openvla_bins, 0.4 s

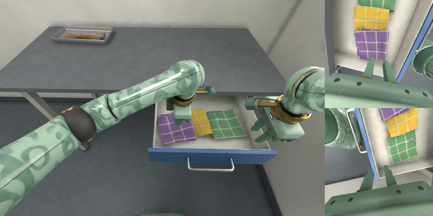R 298 81 457, -1 57 82, 1 -82 57, 29. L 58 38 533, 0 54 84, -1 84 -54, 24. Base. Head 0 52. Camera 1324, 0 -62 -79

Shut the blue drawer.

119 135 127 128 128 128 68 120 121 122 128 129 127 65 128 128 128 128 128
